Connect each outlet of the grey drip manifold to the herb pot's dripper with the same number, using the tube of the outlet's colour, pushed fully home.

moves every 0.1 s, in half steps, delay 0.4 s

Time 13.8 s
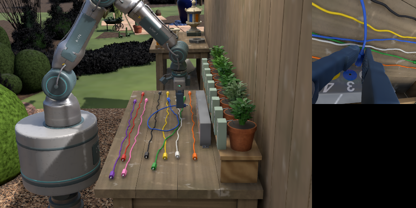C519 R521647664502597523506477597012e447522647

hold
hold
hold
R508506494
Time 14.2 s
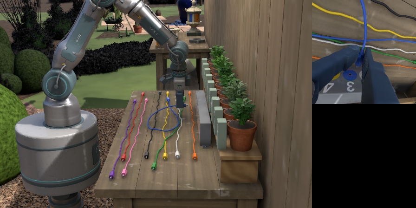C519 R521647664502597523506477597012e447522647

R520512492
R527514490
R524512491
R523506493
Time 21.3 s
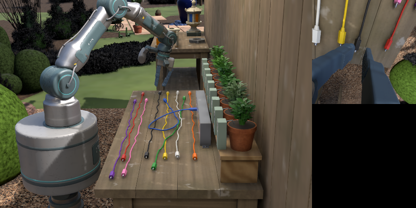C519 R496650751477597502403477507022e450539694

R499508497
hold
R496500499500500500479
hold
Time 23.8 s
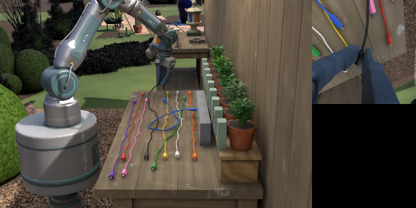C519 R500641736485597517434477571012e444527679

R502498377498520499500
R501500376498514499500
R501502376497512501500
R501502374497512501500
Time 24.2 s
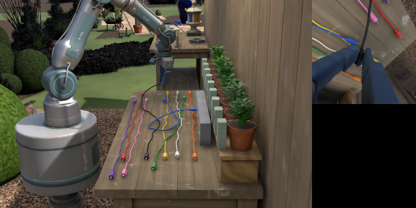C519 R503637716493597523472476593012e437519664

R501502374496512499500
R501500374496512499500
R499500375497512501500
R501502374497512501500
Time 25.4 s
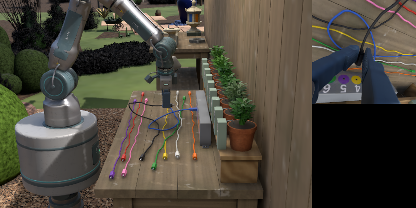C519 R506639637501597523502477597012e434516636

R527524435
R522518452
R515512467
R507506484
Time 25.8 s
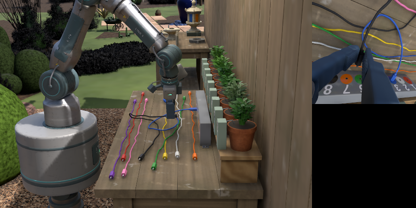C519 R511644616501597524506476597012e442521626

hold
hold
hold
hold
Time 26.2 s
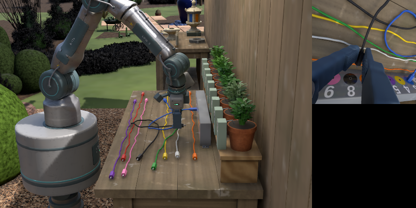C519 R515648606501597523506477597012e446525622

hold
R497498503
R496498505500502500500
hold
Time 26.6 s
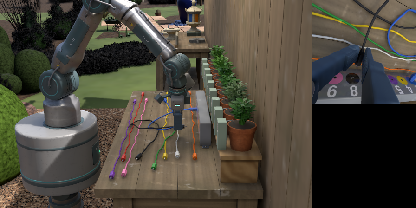C519 R515648606501597523506477597012e447525621

hold
hold
R515502501
R530506499
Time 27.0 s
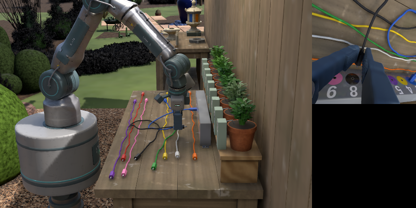C519 R515648606501597523506477597012e447525622

R536508499
R532504498
R530500499
R527500500
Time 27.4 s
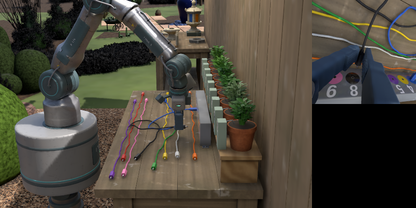C519 R517649606501597523506477597012e448526621

R521498501
R513498500
R511496499
R513498500
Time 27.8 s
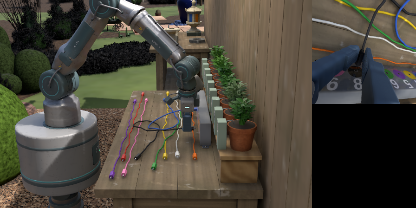C519 R525650606501597523506477597012e453530620

R519498500
R523498499
R528498499
R532498498
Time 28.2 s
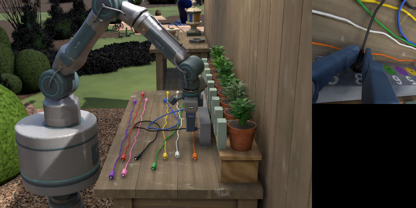C519 R528650605501597523506477597012e455532620

R532500498
hold
R515498499
R504498499
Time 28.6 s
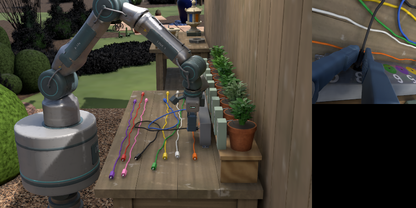C519 R529650605499597523507477597012e457533619

R498498499
R496498501
R496498501
R496498501499500497500
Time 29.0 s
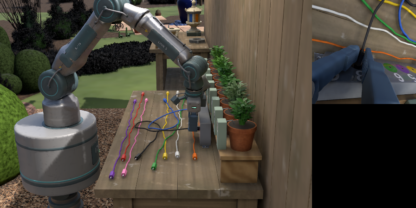C519 R529650605499597523507477597012e458534619

hold
hold
R496498501500500500510
R496496501
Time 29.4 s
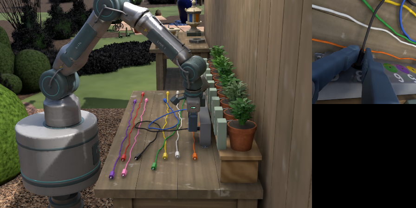C519 R529650605501597523506477597012e456532620

hold
hold
hold
hold
hold
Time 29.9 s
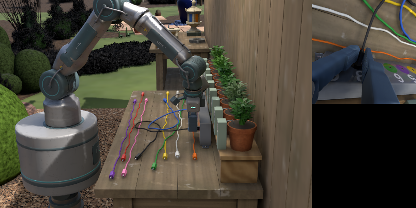C519 R529650605501597523506477597020e456532620

hold
R492490499
R484476499500502500500
R473462493498508499500
R463458484498518499500
R458464474500532500500
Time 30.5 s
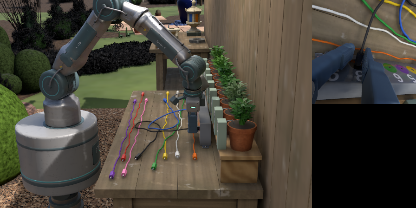C519 R529650605501597523506477597022e456532620

R456474460500544500500
R455480452500552500500
R454482447500556500500
R457482446500556500500
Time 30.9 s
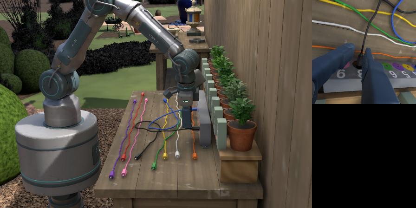C519 R523643602504597522515478596022e450527621

R461486445500556500500
R469490446500554500500
R483494444499554502500
R493502443499556502500
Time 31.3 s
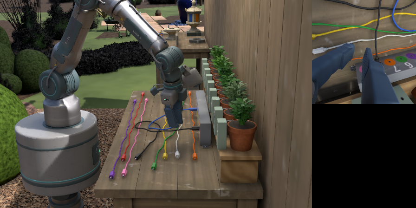C519 R514639591512597520552477583022e440522619

R502508444498556499500
R508512444498552499500
R516514446498550499500
R518514451498546499500
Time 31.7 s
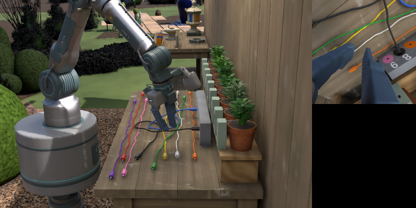C519 R509638579519597514581477554022e434520617

R516510459498538499500
R510508470498530499500
R507506477498522499500
R504502487498514499500
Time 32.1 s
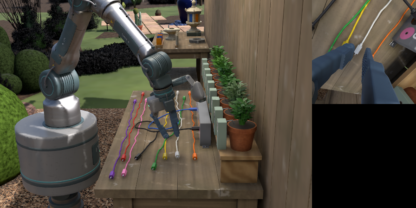C519 R512642565522597504596477515022e437523611

hold
hold
R497496501500500500500
hold
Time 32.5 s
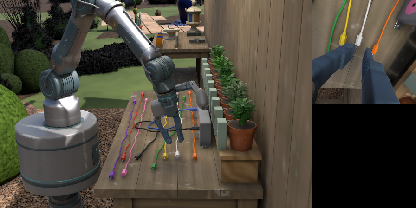C519 R514644560523597500597477499022e439525609

hold
R501512511
R504528520
R506540527500502500500
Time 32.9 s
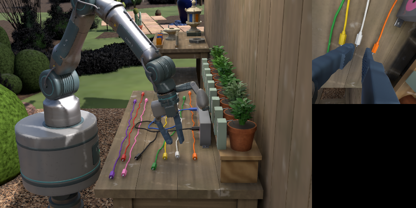C519 R514644559523597500597477497022e439525609

R503544528
R501540521
R502532513
R500524506
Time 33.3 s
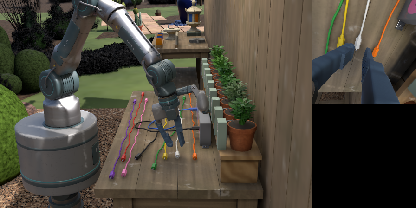C519 R515648562522597500597478497022e440526609

R497520503500502500500
R497510501
hold
hold
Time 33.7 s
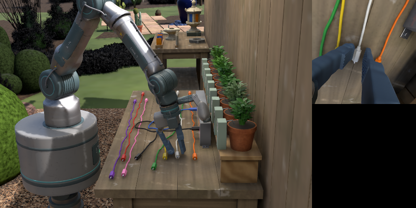C519 R516657566522597499597478496022e445529608

R499500502500500500478
hold
hold
hold
hold
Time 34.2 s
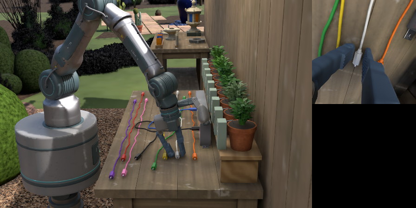C519 R516658566522598499597478495022e446530607

hold
hold
hold
R491482503
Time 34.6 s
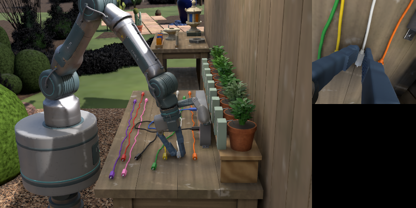C519 R516659566522598499597478495012e446530607

R482464505498498499500
R472446510498488499500
R469442517500476500500
R474454529502462501500
R482468536502450501500
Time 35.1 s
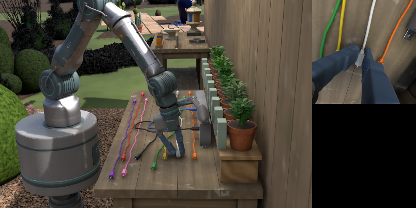C519 R514655566522597499597478496012e443528609

R484474541500440500500
R484474543500436500500
R481474544500436500500
R481476544502438501500
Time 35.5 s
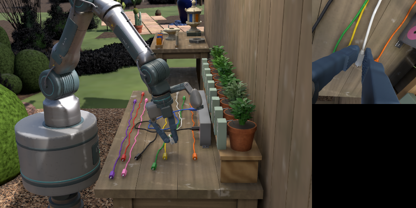C519 R509646570522597504596477517012e437523612

R483476551501438503500
R487478565499436502500
R494482590500440500500
R499486613502448501500
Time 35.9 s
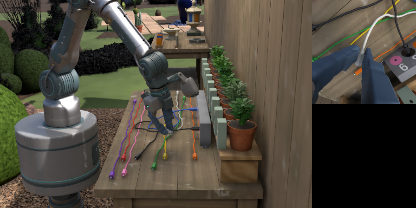C519 R506641580518597514574477564012e433520616

R503494625502462501500
R508500629502472501500
R512502630503478499500
R512502630503480499500
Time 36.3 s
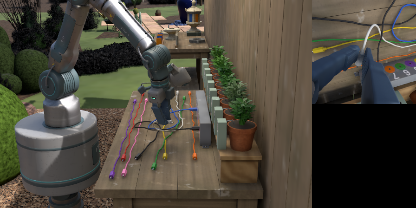C519 R504638595510598519543478587012e432518621

R511502628502480501500
R511502626502480501500
R516506619503484499500
R523510611503488499500
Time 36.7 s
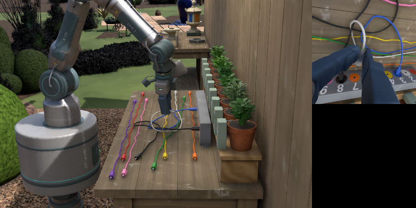C519 R506638623505598521523478595012e431516632

R532518603503492499500
R540524595503494499500
R541528581
R538526565
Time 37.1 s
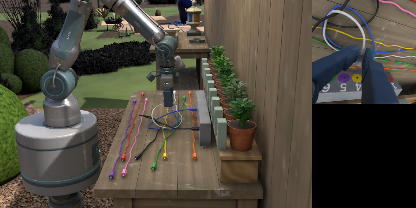C519 R509640652502598521508478597012e435516642

R531520548
R522512535
R511506518
R503500505
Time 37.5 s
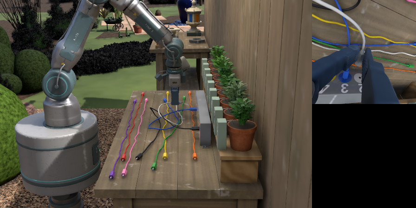C519 R516645668501598522505478597012e442519648

hold
hold
hold
hold
